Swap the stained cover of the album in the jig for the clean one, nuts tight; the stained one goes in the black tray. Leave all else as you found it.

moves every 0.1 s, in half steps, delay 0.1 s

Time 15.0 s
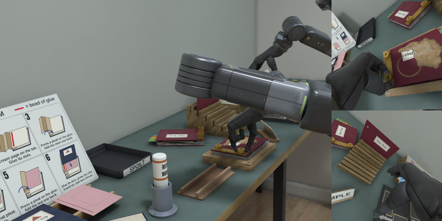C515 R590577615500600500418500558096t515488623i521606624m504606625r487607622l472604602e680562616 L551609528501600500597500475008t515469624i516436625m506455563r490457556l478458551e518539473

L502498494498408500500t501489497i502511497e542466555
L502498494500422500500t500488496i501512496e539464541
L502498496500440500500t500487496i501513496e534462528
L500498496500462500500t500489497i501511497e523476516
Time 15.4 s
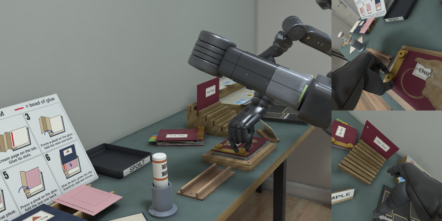C515 R590577615500600500418500558096t515488623i521606624m504606625r487607622l472604602e680562616 L551609527500600500589500546009t516470624i515436625m506455563r490457556l478458551e529528487

L500498496500480500500t500485496i502514496
Lt500487496i502512496
Lt500485495i502514495
L502498496t500483495i502515495
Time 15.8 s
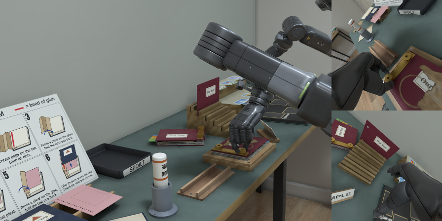C515 R590577615500600500418500558096t515488623i521606624m504606625r487607622l472604602e680562616 L551609527499600500581501558009t515470624i515437625m506455563r490457556l478458551e530527488

Lt501480493i503518494
Lt500490497i501509497
L502498496500504498500t500501500i501500500
L502498496500510498500i500499500
L502498498502518500500t500502500i500499500
L502498498502532500500t500502500i500498500
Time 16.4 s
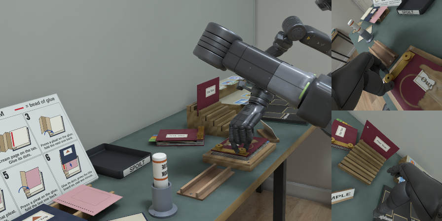C515 R590577615500600500418500558096t515488623i521606624m504606625r487607622l472604602e680562616 L551609527500600499583500556011t516472624i516435625m506455563r490457556l478458551e530527487

L502498498500554500500t500503500i500498500
L500498498500576500500t500505500i500495500m500501504r500501504l500501503
L500498498500594500500t499504500m500501506e480484449
L500498498502602500500m500500506r500502507l501502506
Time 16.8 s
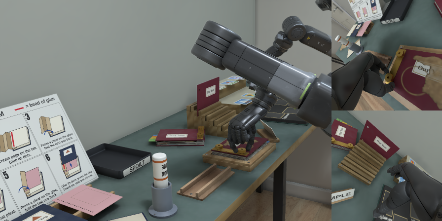C515 R590577615500600500418500558096t515488623i521606624m504606625r487607622l472604602e680562616 L552609527500600500599500511017t516476624i515431625m506456565r490458558l478459553e527525480

L502498496502604500500m500500506l500501503e468496416
L502498496500604500500m500500505r500501505l500500503
L500498498500606500500m500500502r500500502l500500502e466510386
L500498498500604500500m500500502r500500502
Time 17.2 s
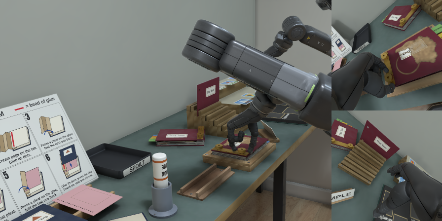C515 R590577615500600500418500558096t515488623i521606624m504606625r487607622l472604602e680562616 L552609527500600499578499438020t515477624i515429625m506456572r490460565l478460557e519525459

L500498498502602500500e482518389
L500498498502592500500l501500501
L500496498502574500500e506490447
L500498498500560498500l500501501e516470479
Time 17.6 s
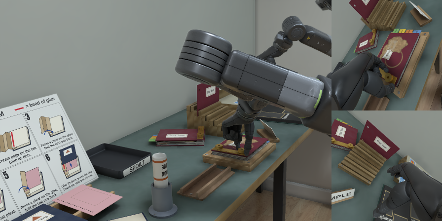C515 R590577615500600500418500558096t515488623i521606624m504606625r487607622l472604602e680562616 L552609527500600500517500401020t515477624i515429625m506456574r490460566l479460559e518527442

L500498498500556498500
L498496500502554500500e510484497
L496496500502550500500e489526491
L498498498500546500500e471566482
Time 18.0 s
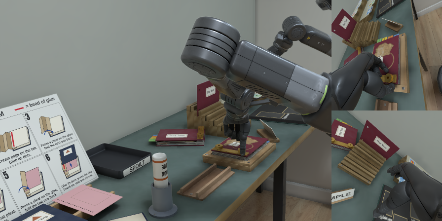C515 R590577615500600500418500558096t515488623i521606624m504606625r487607622l472604602e680562616 L552609527500600500476500403020t515477624i515429625m506456574r490460566l478461560e519524440

L502500496500546500500e464588481
L502500496502552500500e467592490
L502498498502568500500e470604504
L500498498500582500500
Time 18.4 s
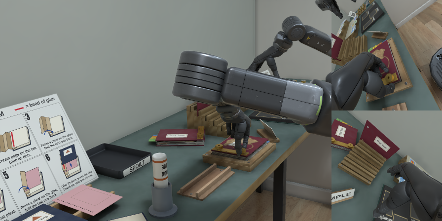C515 R590577615500600500418500558096t515488623i521606624m504606625r487607622l472604602e680562616 L552609527500600500442500418020t515477624i515429625m506456574r490460566l478461560e512544438

L500498498500594500500
L502498498500604500500e494536579
L502498498500606502500
L502500498502606502500e507512594
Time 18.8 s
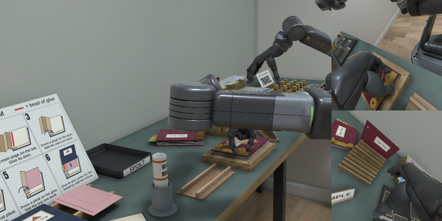C515 R590577615500600500418500558096t515488623i521606624m504606625r487607622l472604602e680562616 L551609527500600500403500476020t515477624i515429625m506456574r490460566l478461560e511554453

L502500498500606500500
L500498498500604502500e521494595
L500498498500606502500e527482590
L500498496500606502500
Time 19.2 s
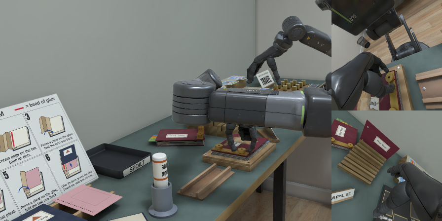C515 R590577615500600500418500558096t515488623i521606624m504606625r487607622l472604602e680562616 L552609527500600501415500552020t515477624i515429625m506456574r490460566l478461560e515553472

L500500498500606502500e531470570
L500500498500602502500e535454562
L500498498500590502500e531452546
L500498496500574502500
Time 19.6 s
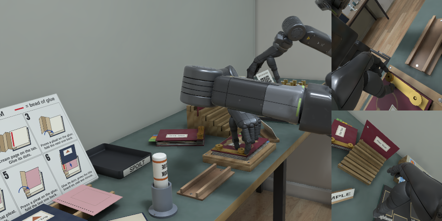C515 R590577615500600500418500558096t515488623i521606624m504606625r487607622l472604602e680562616 L552609527500600500476500597020t515477624i515429625m506456574r490460566l478461560e521546485

L500498496500554502500e513488519
L500498498500532500500t500498500
L500498498500514500500t500495500i500504500
L500498498500500500500t500495500
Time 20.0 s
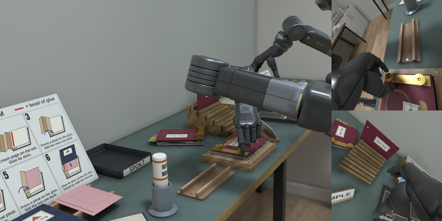C515 R590577615500600500418500558096t515488623i521606624m504606625r487607622l472604602e680562616 L552609527500600500511500599018t515476624i515429625m506456574r490460566l478461560e523545487

L500498498500490500500t500495500
L500498498500482500500t500496500i500504500
L502498498500460500500e495498490
L502498496500438500500i500504500
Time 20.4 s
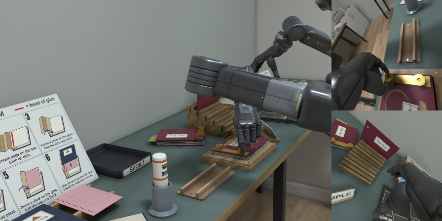C515 R590577615500600500418500558096t515488623i521606624m504606625r487607622l472604602e680562616 L552609527500600500501500600011t515471624i516434625m507456574r490460566l478461560e522545486

L500498496502418500500t501488497i501510497r500500499l501500499
L500500498502404500500t503474490i504524491m500500497r500500497l501499498e477508456
L500498498500398500500t504467486i505529487l501500497
L500498496500396500500t504471488i504526489m500500497r500500497l501500497e475498436
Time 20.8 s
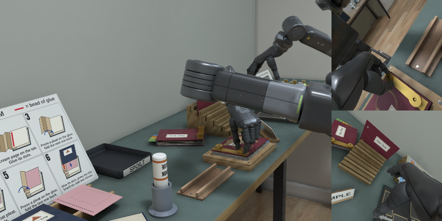C515 R590577615500600500418500558096t515488623i521606624m504606625r487607622l472604602e680562616 L552609527500600500440500580007t515468624i517436625m507456572r490460564l479461558e517546477

L502498496500396498500i503527489m500500497r500500497
L502496498502396500500t503475490i504524491m500500497r500500497l500500498e478496413
L502498498502394500500t503478492i504520493m500500497r500500497l500500498e483490409
L502498496502396500500t502481493i503517494m500500497r500500497l500500498e491480408
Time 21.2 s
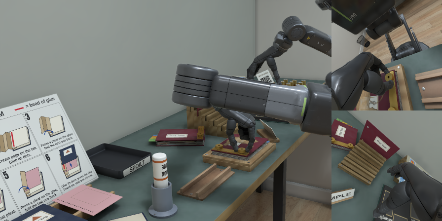C515 R590577615500600500418500558096t515488623i521606624m504606625r487607622l472604602e680562616 L551609527500600500403500524007t515469624i515436625m507456569r491460561l479461555e513546464

L502498496500396500500t502484495i503515495m500500497l500499498
L502498498500394500500t502485495i502514495m500500497r499499498l500499498e508458421
L502498498502402500500i502513496
L502498498502410500500t502483495i502514496m500499498r500499499l500499499e529422464
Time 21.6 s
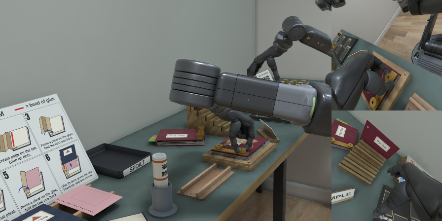C515 R590577615500600500418500558096t515488623i521606624m504606625r487607622l472604602e680561615 L551609527500600499420499440008t515469624i516436625m507456564r490460558l479460552e514536442

L502498498502426500500t502480493i502518494r500499499
L502496498500454500500t503478492i502520493l500499499
L502496500500474500500r500499499l500499499
L500498500500480500500t503479493i503519493r500499499
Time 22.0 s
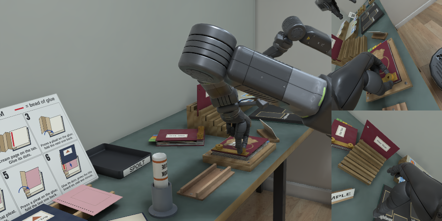C515 R590577615500600500419500558096t515488623i521606624m504606625r487607622l472604602e680562616 L552609527501600500455500411008t514469624i515436625m507455563r490459557l478459551e521522442

L500498498500480502500e532446526
L500498498500482502500t503480493i503518494r499499500
L500498498500482502500
L500498498500482500500t502481494i503517494e536456527
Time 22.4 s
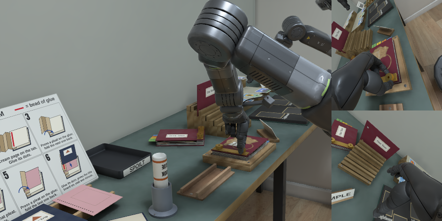C515 R590577615500600500418500558096t515488623i521606624m504606625r487607622l472604602e680562616 L552609527500600500469500405008t515469624i515436625m507455563r490458556l478458551e528510448

L500498496500482500500e519478513
L502498496500482500500e502498498
L502498496500480500500
L502498498500472500500
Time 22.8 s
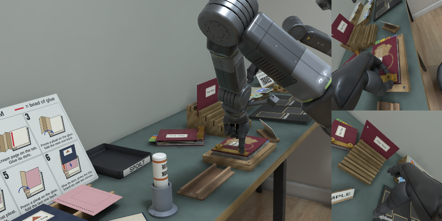C515 R590577615500600500418500558096t515488623i521606624m504606625r487607622l472604602e680562616 L552609527500600500482500402008t515468624i515436625m507455563r489457556l478458551e529510447

L502498498500454500500e443582464
L500498498500436500500e445588482
L498498498500424500500
L500498498500408500500t503483494e493512563
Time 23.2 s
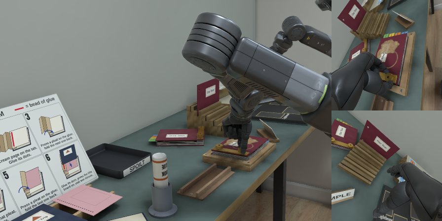C515 R590577615500600500418500558096t515488623i521606624m504606625r487607622l472604602e680562616 L552609527500600499520499402008t515468624i515435625m507455563r489457556l478458551e519524445

L502498500500400500500
L500498500500396500500e524484613
L500498498500394500500t503481494i503518494
L500498498500394502500t503479493i503519494e540486609
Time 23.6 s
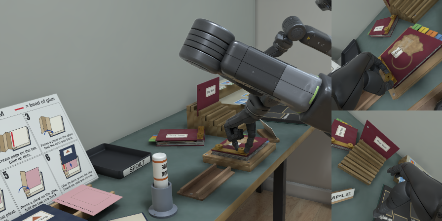C515 R590577615500600500418500558096t515488623i521606624m504606625r487607622l472604602e680562616 L551609527501600500581500441008t515469624i515436625m507455563r489457556l478458551e523522466

L500498498498394500500
L500496496498394500500e536500578
L502498496498400500500t503480493
L502498496498416500500t502482494i502517494e523504544
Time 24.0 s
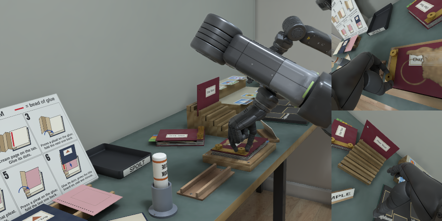C515 R590577615500600500418500558096t515488623i521606624m504606625r487607622l472604602e680562616 L551609527500600501599500516008t515468624i516436625m507455563r489457556l478458551e530522484

L500498496500434500500t502484495i502516495e520498529
L500498498500458500500i502515495
L500498498500476500500t501485495i502514495
Li502514496
